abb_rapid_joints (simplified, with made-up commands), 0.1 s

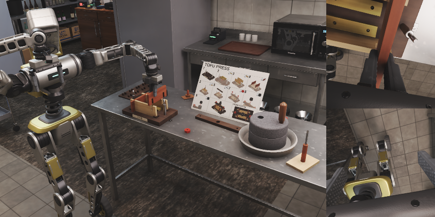R joints 150 42 -108 112 -42 98 -115, 302 -157 1260, 0 0 -100, 0 -100 0, 110. L joints 97 85 -96 109 -89 90 -63, 369 416 1015, 0 0 -100, 100 4 0, 11. Torso joints 465. Base. Camera 1545 -788 1760, -61 66 -45, 75 65 -6
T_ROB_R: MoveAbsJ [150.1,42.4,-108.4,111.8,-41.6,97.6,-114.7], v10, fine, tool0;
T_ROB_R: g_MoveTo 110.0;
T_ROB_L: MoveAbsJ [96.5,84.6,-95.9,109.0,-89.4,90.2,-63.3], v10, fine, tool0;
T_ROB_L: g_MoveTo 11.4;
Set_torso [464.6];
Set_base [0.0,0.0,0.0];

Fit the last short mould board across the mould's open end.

T_ROB_L: MoveAbsJ [95.9,84.8,-96.3,109.3,-89.8,89.3,-63.2], v40, fine, tool0;
T_ROB_L: g_MoveTo 0.4;
Set_base [-0.1,0.0,0.0];
